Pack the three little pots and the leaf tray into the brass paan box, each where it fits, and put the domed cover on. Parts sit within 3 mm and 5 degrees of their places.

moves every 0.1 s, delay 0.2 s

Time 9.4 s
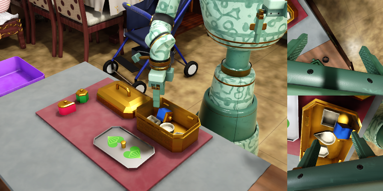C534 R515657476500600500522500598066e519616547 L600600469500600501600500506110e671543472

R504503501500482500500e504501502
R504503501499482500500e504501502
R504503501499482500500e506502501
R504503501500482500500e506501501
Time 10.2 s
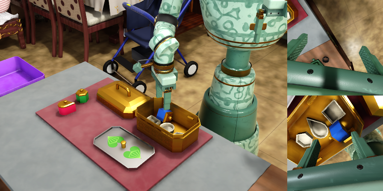C534 R518661477501600500466500594066e523617548 L600600469500600501600500506110e671543472

R504503501500482500500e501500502
R504503501500482500500e501500502
R503503501500484500500e504500501
R502502501500490500500
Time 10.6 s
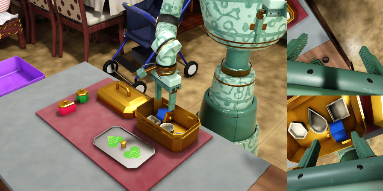C534 R520662477500600500442500581066e524617548 L600600469500600501600500506110e671543472

hold
hold
hold
R501509501
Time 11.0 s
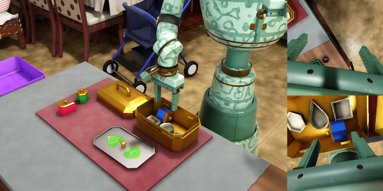C534 R521664477500600500429500571066e525617549 L600600469500600501600500506110e671543472

R503518502
R503523502
R502525502
R501523501500501500500
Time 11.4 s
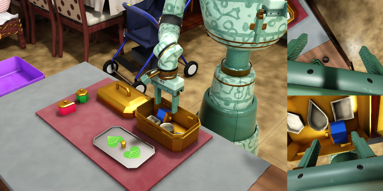C534 R521668477500600500430500571066e528618549 L600600469500600501600499506110e671543472

R501519500
R500511500
hold
hold
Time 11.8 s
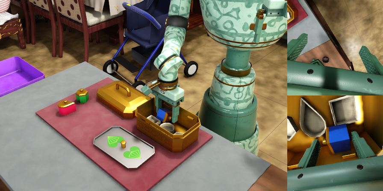C534 R522678478500600501430500572066e534618548 L600600469500600501600500506110e671543472

R500499500500500501460
R500500500500500500460
R501500500500500500460
R500500500500500500490
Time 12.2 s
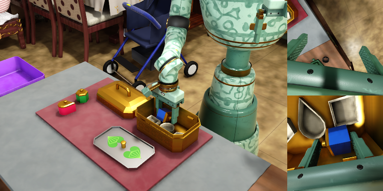C534 R522679478500600501430499572051e535618548 L600600469500600501600500506110e671543472

R500500500500500500490
R500500501500500500490
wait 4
R498497498
R495493495e499501494
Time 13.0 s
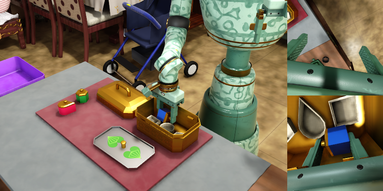C534 R522679478500600500430500571051e535618548 L600600469500600501600500506110e671543472

R492490492e501501490
R490486490e496500489
R489476489e485498490
R488466490e475497490
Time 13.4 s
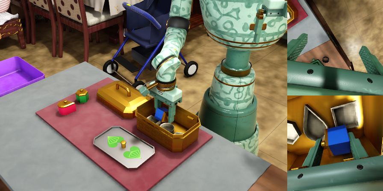C534 R519676475500600501430500572051e535619546 L600600469500600501600500506110e671543472

R487459495501502498500e466494492
R485457501502504497500
R473469509503505495500
R460485516504506494500
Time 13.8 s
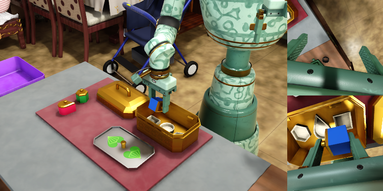C534 R513660472501600501432500573051e525617542 L600600469500600501600500506110e671543472

R454496518504507494500
R453503519504507495500e485494501
R453508519504506495500e490496498
R454509519504506495500e491496493
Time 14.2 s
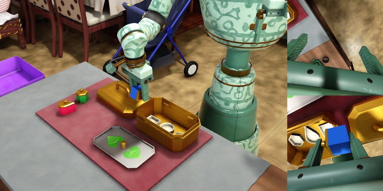C534 R496654478510599506439501579051e511613543 L600600469500600501600500506110e672543472

R454511519504507496500e492496489
R454514518504507496500e490494485
R455518518504506496500e490493478
R458523517504506496500e492492470
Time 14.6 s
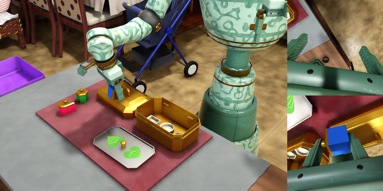C534 R475659486519598511448501585051e507611540 L600600469500600501600500506110e672543472

R467528513504506496500e493489466
R478531509504505497500
R488527506502503499500
R496520502e498493483
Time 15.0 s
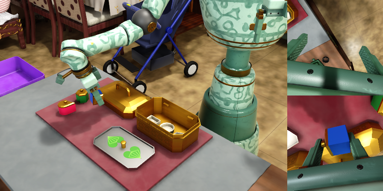C534 R459670492529595514457500590051e502607528 L600600469500600500600500506110e672543472

R499511501e501497488
R500504500501500501500
hold
R500499500
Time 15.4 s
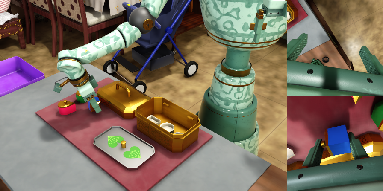C534 R456677494530594514458500591051e500603520 L600600469500600501600500506110e672543472

hold
hold
R500500500
R500502500500500499500
R500503500501500498500
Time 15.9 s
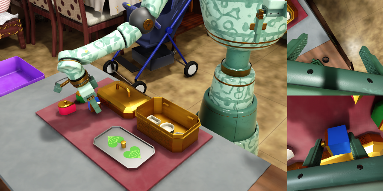C534 R456677494529594515459499591051e500603519 L600600469500600501600499506110e671543472

R500504500501500497500
R500504500
R500503500
R501502500
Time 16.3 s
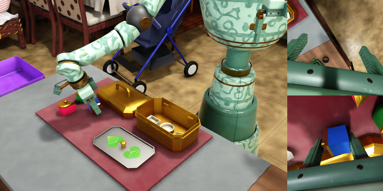C534 R456679493532593515458499591051e497600517 L600600469500600501600500506110e671543472

R500502500
R500502500
R500499500
hold
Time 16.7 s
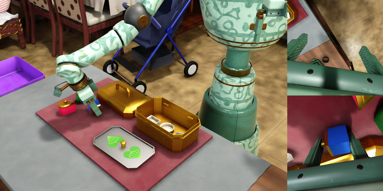C534 R456680493533593515458499591052e496599517 L600600469500600501600500506110e671543472

hold
hold
hold
hold
R500500501500500500515
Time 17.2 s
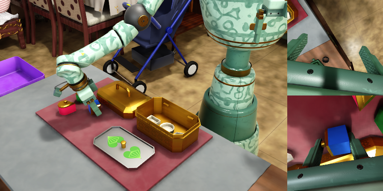C534 R456680493532593515458499591051e496599517 L600600469500600501600500506110e671543472

hold
hold
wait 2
R500492500
R500481501
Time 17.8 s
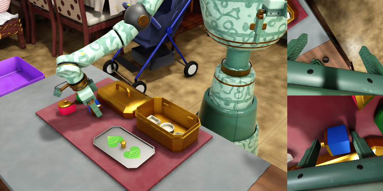C534 R456680494533593515458499591066e496599517 L600600469500600501600500506110e671543472

R501476501
R501477500501499500500
R501484501502494499500
R500492502503488498500
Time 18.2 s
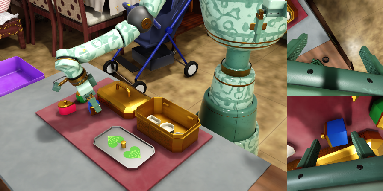C534 R456674494532594515459499591066e499602520 L600600469500600501600499506110e671543472

R500495503504484498500
R500496503504482498500
R499496503503482499500
R499495502503483499500
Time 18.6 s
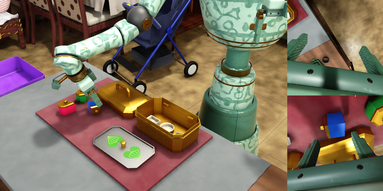C534 R456669494530592525444496583066e498602520 L600600469500600501600499506110e671543472

R500495502504483498500
R499496502504483498500
R499496502504483499500
R499496502504483499500
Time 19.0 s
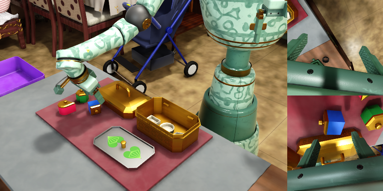C534 R456667495524590537424493564066e497600519 L600600469500600501600499506110e671543472

R500496502503483498500
R500495501503483498500
R499496501504483499500
R499497501504483499500e498501506
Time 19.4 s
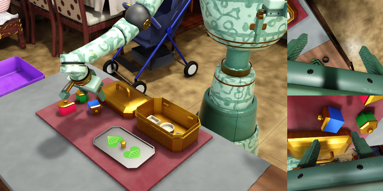C534 R455665496515587548409492541066e497600520 L600600469500600501600499506110e671543472

R500498501503483499500
R501499501503483499500
R501501500504483498500
R500502500504483498500
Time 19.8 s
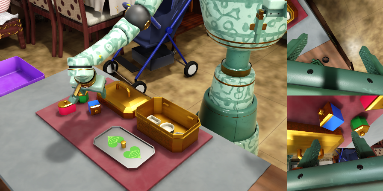C534 R455664496502583555401492515066e496601522 L600600469500600501600499506110e671543472

R499502500504483499500
R499502500504483499500
R499502501503483498500
R499502500503483498491
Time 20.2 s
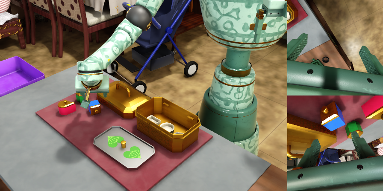C534 R455665496488580559401494488066e497603523 L600600469500600501600499506110e671543472

R499504500503485499500
R499506500503489500500
R499505500501493500500
hold
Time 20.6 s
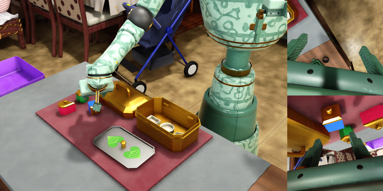C534 R455666496475577559407498463057e499604526 L600600469500600501600499506110e671543472

hold
hold
hold
R499507502501501500500
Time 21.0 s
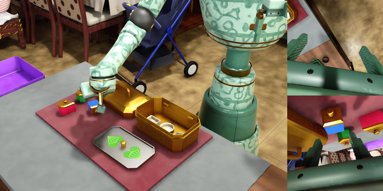C534 R454668496472577558410499457057e500605526 L600600469500600501600500506110e671543472

R498515503
R499520502501500499500
R499521502
R500519501500500500500
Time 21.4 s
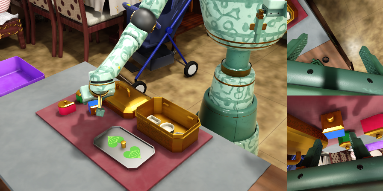C534 R454672497473576559409500458057e501605524 L600600469500600501600500506110e672543472

R501516500
R500509500
hold
hold
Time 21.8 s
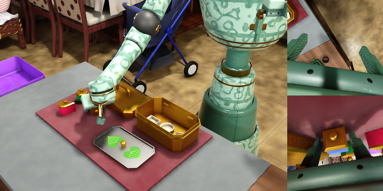C534 R454680497473576560409500459057e504604517 L600600469500600501600500506110e672543472

R500499500500500500460
R500500500500500500460
R500500501500500500462
hold
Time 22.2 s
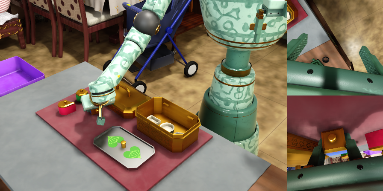C534 R453680497473576560409500458038e504604517 L600600469500600501600500506110e672543472

hold
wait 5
R500490500
R499482500499501501500
R498484499496503502500
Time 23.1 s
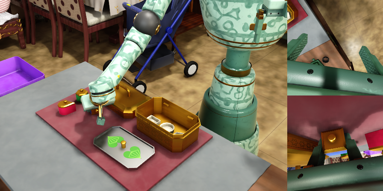C534 R453680497473576560409500458038e504604517 L600600469500600501600500506110e672543472

R498489497494506504500
R498493496491509506500e497501510
R498496496489511506500
R498497497488512507500
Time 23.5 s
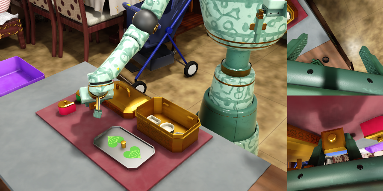C534 R453674496473579555407493465038e503606523 L600600469500600501600499506110e671543472

R498498496488511507500
R497498495488511507500
R497498495488512507500
R497498495488511507500
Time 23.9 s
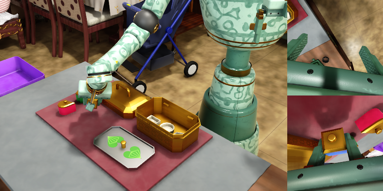C534 R452673494473586544404478484038e504607528 L600600469500600501600499506110e671543472

R497498495488511507500
R496498496488511508500
R497499495488511508500
R497499494488511507500
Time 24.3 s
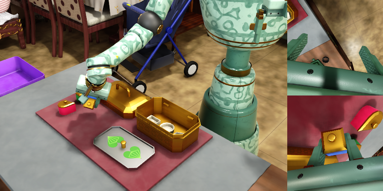C534 R450672491471590533406467507038e507610531 L600600469500600501600499506110e671543472

R496499495489511507500
R496500495488511507500
R496500495488511507500
R496499495488512507500
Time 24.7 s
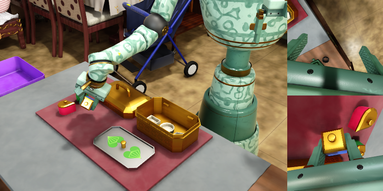C534 R449672489466591521413460529038e513613532 L600600469500600501600499506110e671543472

R496499494488512508500
R496500495488511508500
R496500495488511507500
R496500495488511507500
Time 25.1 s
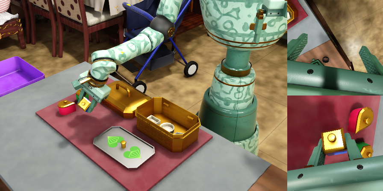C534 R447672486458590510425459552038e519615533 L600600469500600501600499506110e671543472

R496499495489511508500e510503501
R495499496489511508500e510502501
R496500496488511507500
R496500496487511507500
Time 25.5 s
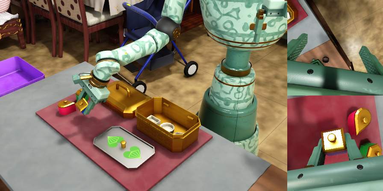C534 R445672484450586502440463570038e524616532 L600600469500600501600499506110e671543472

R496500496488511507500
R496500496488511508500
R496501496488511508500
R496501497488512507500
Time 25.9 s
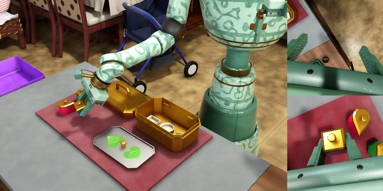C534 R443673482441580495456473586038e529617531 L600600469500600501600499506110e671543472

R497501497488512507500
R497501497488511507500
R497502498489510507500
R497505499492509506500
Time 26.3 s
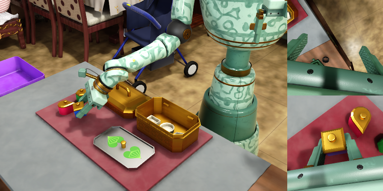C534 R441673480431572492475487596038e534617528 L600600469500600501600499506110e671543472

R499507499494506503500
R500505499
hold
R500499500500500501500
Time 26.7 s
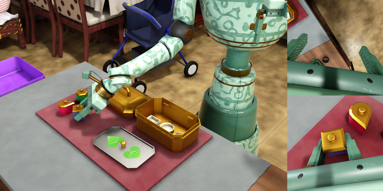C534 R440676479425566492486497599038e536616525 L600600469500600501600499506110e671543472

hold
R500500500500500500500
hold
R500501501
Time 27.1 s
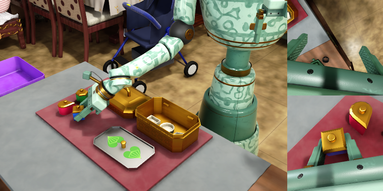C534 R440676479425566492486497599038e536616525 L600600469500600501600500506110e671543472

R500504501500500501500
R500505501
R501505500499500501500
R500504500
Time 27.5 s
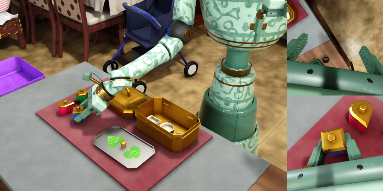C534 R440677479425565492486497599038e536616525 L600600469500600501600500506110e671543472

R501504500
R501503500
R500503500
R500503501
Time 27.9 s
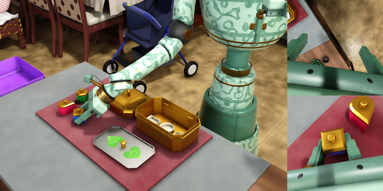C534 R440680479424565491486498599038e535616524 L600600469500600501600500506110e671543472

R500502501
R500499501
hold
hold
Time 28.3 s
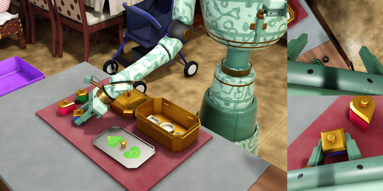C534 R440680479424564491486498599038e535616524 L600600469500600501600500506110e671543472

hold
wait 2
R500500500500500500517
hold
hold
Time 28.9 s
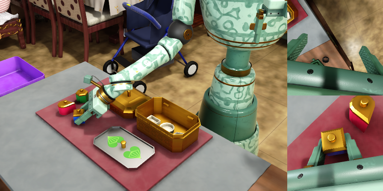C534 R440680479424565491486498599038e535616524 L600600469500600501600499506110e671543472

hold
R500494500
R500482501
R501474501
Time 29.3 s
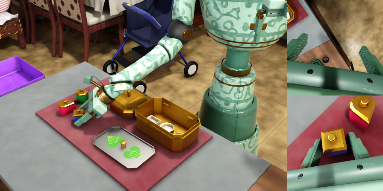C534 R440680479424565491486498599055e535616524 L600600469500600501600500506110e671543472

R500473500
R499479500501499497500
R501488500504495490500
R502494500505492485500
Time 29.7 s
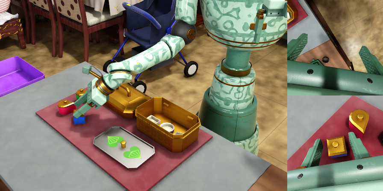C534 R440669479425565491486498599055e538616526 L600600469500600501600500506110e671543472

R502495500505492484500
R502495499505492484500
R503495499505492484500
R503495500505492483500
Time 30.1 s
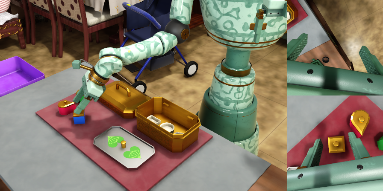C534 R441666479441580490475494597055e532616528 L600600469500600501600500506110e671543472

R502495500505492483500
R502494500505491484481
R502494500505492484500
R501494500505492484500e473487489
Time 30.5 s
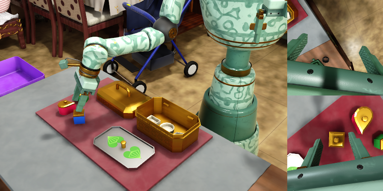C534 R442664479464593491461494592055e521614527 L600600469500600501600500506110e672543472

R501494500505492484500e477485481
R501496500505493485500e479485481
R500501500504494488500e480486486
R499504500503496492500
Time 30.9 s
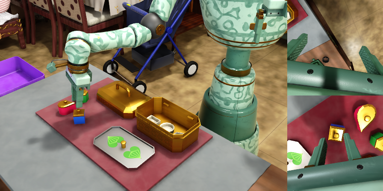C534 R442662479489599496449498586036e510609523 L600600469500600501600500506110e672543472

R500502500501498496500
hold
hold
hold
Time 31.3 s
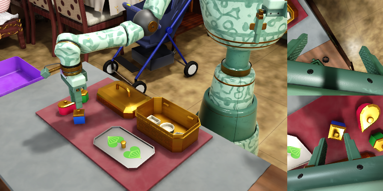C534 R442663479499600499445500583036e503604519 L600600469500600501600500506110e672543472

hold
hold
R500500500
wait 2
R501510502501500500500
R502519503
R503519502501500500500
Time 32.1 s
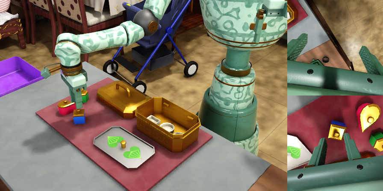C534 R442663479499600499445500583036e504604519 L600600469500600501600499506110e671543472

R502515502501500500488
R501510501
R500505500
hold
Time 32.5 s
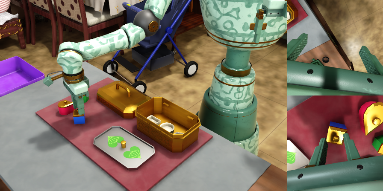C534 R443671480500600501445499583024e504604517 L600600469500600501600500506110e671543472

R500501500500500500476
hold
hold
R500501501
